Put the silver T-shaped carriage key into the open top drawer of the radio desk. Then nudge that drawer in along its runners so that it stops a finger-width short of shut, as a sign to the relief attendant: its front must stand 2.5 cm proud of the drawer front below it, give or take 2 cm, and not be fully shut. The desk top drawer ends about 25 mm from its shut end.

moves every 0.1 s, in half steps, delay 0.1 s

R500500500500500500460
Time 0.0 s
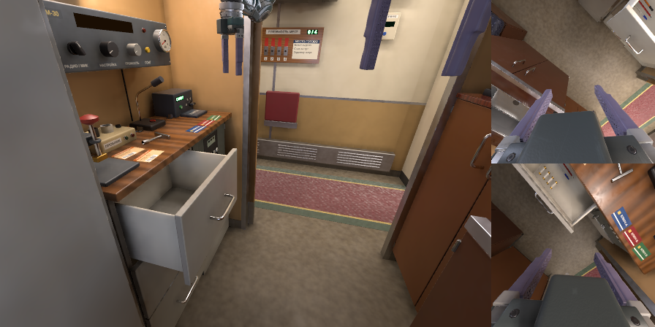C527 R488513438500600500451500587080e510461488 L543502316500600500451500587080e599439315

R485498501500508502500
R460492504501518506500
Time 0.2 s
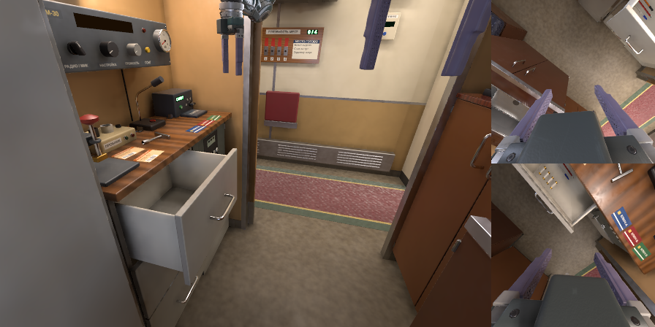C527 R488513438500600500452500588079e510461488 L543502316500600500451500587080e599439315

R438488505500528508500
R427486505500534508500
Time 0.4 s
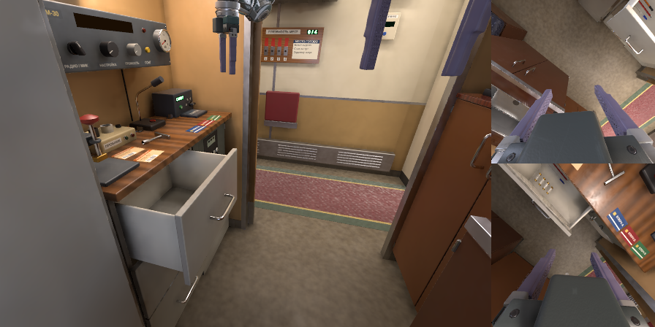C527 R483512438497600500459499591061e509460488 L543502316500600500451500587080e599439315

R423486506500536510500
R423484506499536512500
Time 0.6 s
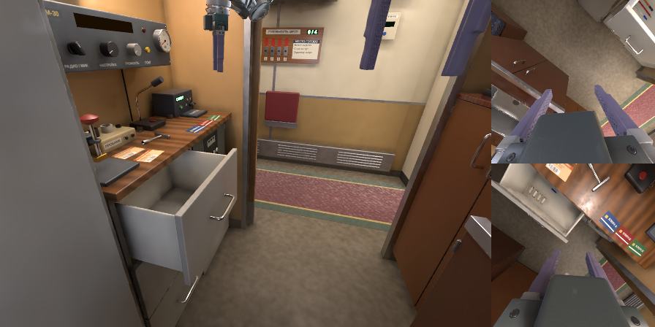C527 R475511439495600501471498596043e507460486 L543502316500600500451500587080e599439315

R423484506499536512500
R423486506500536510500
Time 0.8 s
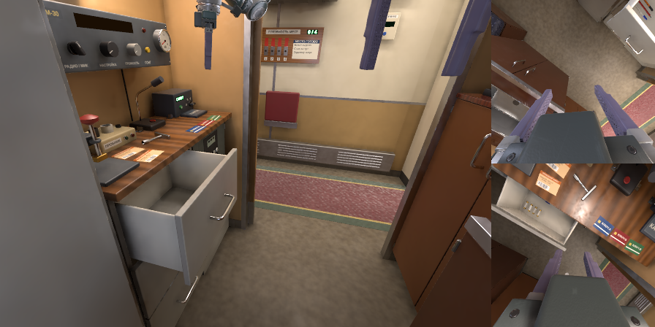C527 R467509439491600502484497599040e505459483 L543502316500600500451500587080e599439315

R423486506500536510500
R423484506499536512500
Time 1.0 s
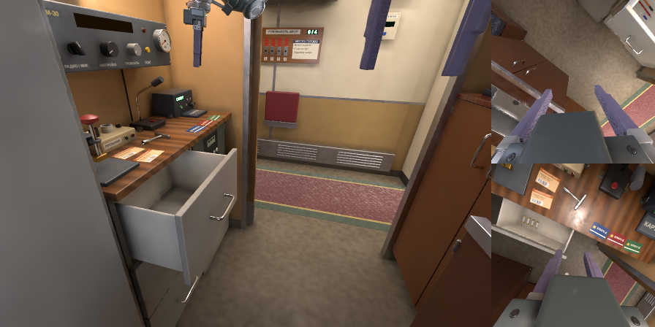C527 R459508440488599503498497600040e503459480 L543502316500600500451500587080e599439315

R423484506499536512500
R425486507500536510500
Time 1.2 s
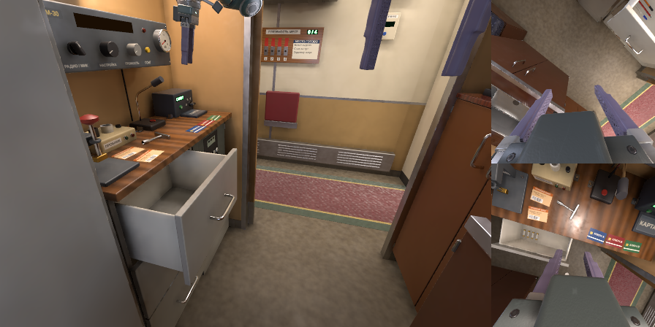C527 R451506441485599505511497599040e500457477 L543502316500600500451500587080e599439315

R425486509500536510500
R425484509501536513500
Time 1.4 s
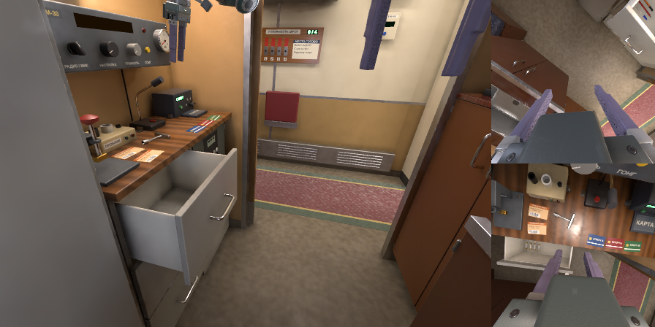C527 R443504441482598507524498597040e497456472 L543502316500600500451500587080e599439315

R429486506501532513500
R438488505500528510500
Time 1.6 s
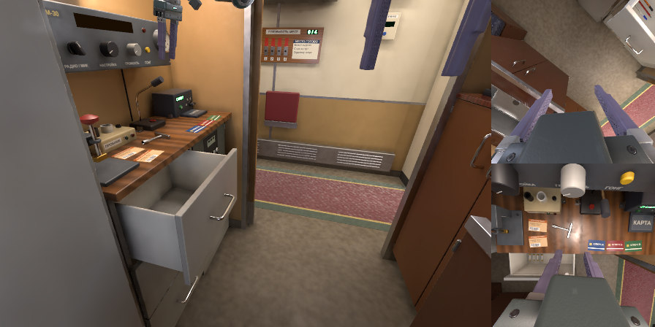C527 R435503442480597510537498593040e495453468 L543502316500600500451500587080e599439315

R458492504501520506500
R481496502
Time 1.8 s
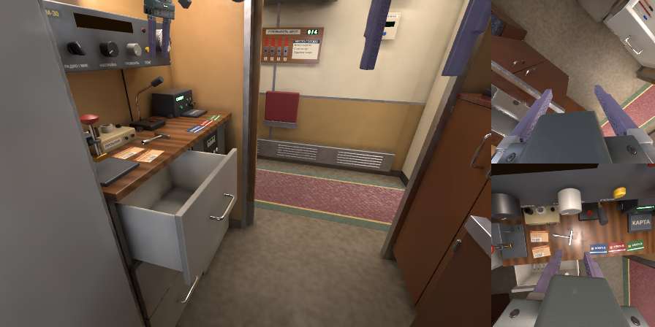C527 R429502443478597512546500589040e492449463 L543502316500600500451500587080e599439315

hold
hold
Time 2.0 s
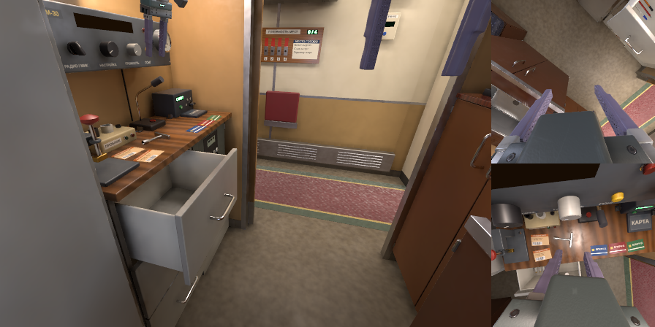C527 R428501443478597512547499588040e491448460 L543502316500600500451500587080e599439315

hold
R500502500 L500502500
R500510500e501512504 L500510500e500510500
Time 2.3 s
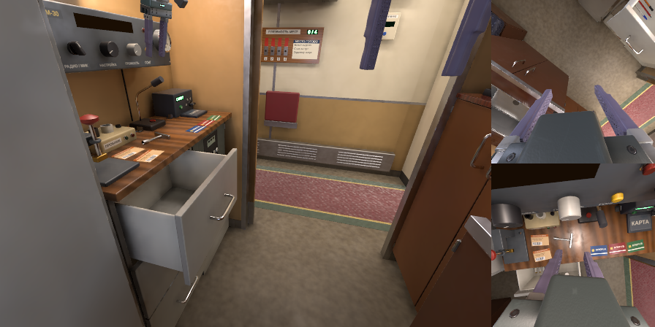C527 R428502443478597513547500588040e491448461 L543502316500600500451500587080e599439315

R500520500e501522504 L500522500e500522500
R500530500e500532502 L500530500e500532500
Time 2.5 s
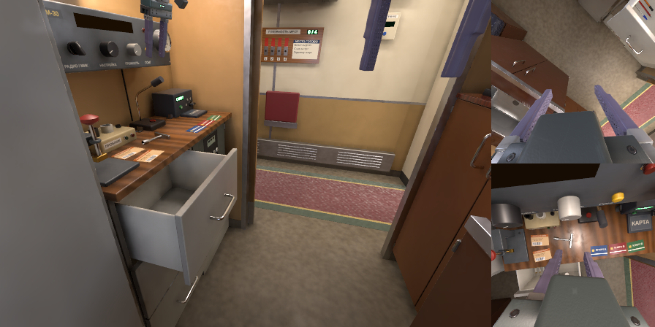C527 R428502443477597512547500588040e491449461 L543502316500600500451500587080e599440315

R500538498e500540500 L500538500e500540500
R500550500e502548500 L500548500e500548500
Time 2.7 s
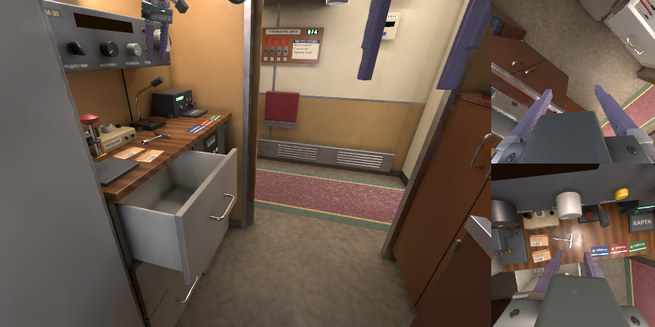C527 R428505443477597512547500588040e491452461 L543506316500600500451500587080e599443315

R500556500e502550500 L500556500e500550502
R500560500e502552498 L500560500e500552502
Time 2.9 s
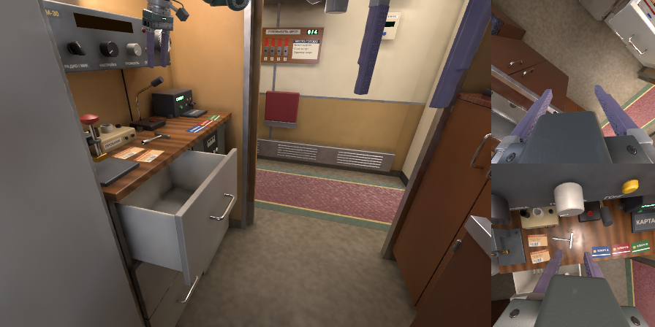C527 R428511443477597512547500588040e491457461 L543511316500600500451500587080e599448315

R500552498e502548500 L500552500e500548502
R500548500e502548500 L500548500e500546500
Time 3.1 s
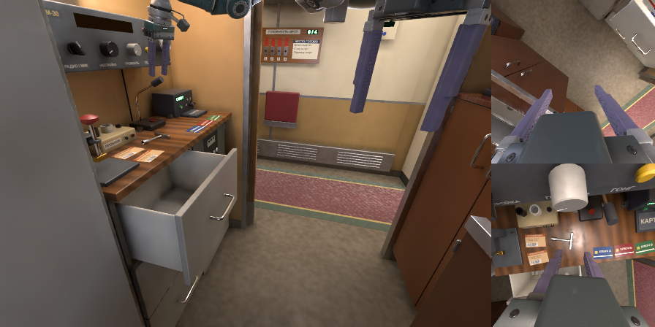C527 R428517443477597512547500588040e491462461 L543517316500600500451500587080e599454315

R498544500e502548502 L500544500e500546500
R500546500e502546500 L500544500e500546500
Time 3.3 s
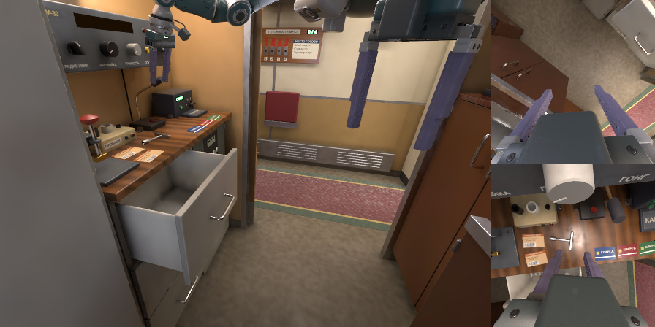C527 R428522443477597512547500588040e491467461 L543522316500600500451500587080e599459315

R500544500e502546502 L500544500e500546500
R500546500e502546502 L500546500e500546500
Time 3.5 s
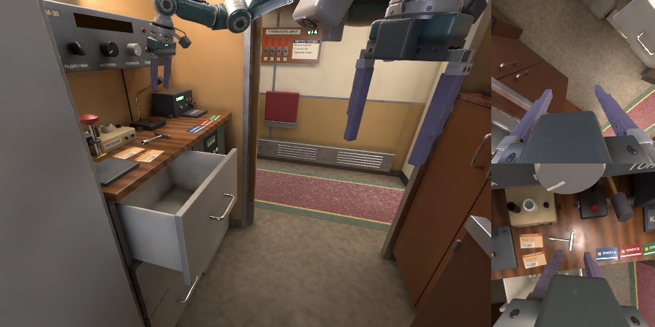C527 R428527443477597512547500588040e491472461 L543527316500600500451500587080e599464315

R500546500e502546502 L500546500e500546500
R500544500e500546500 L500544500e500546500
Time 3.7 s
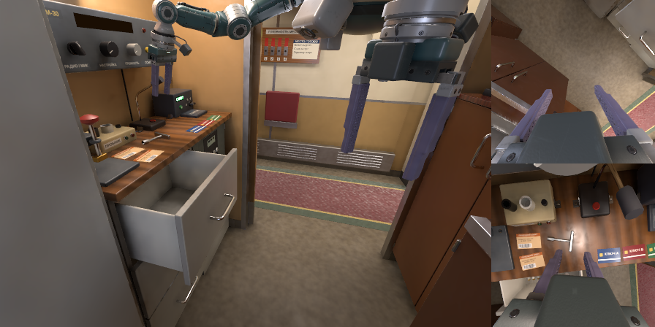C527 R428532443477597512547500588040e491477461 L543532316500600500451500587080e599469315

R500546500e502548500 L500548500e500546500
R500546500e502546500 L500546500e500546500
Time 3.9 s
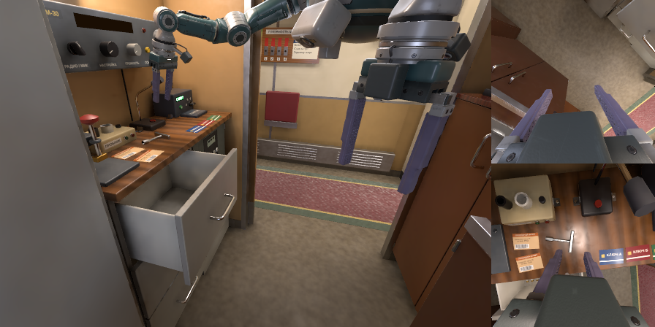C527 R428537443477597513547500588040e491482461 L543537316500600500451500587080e599474315

R500546500e502546500 L500546500e500546500
R500544500e500546500 L500544500e500544500
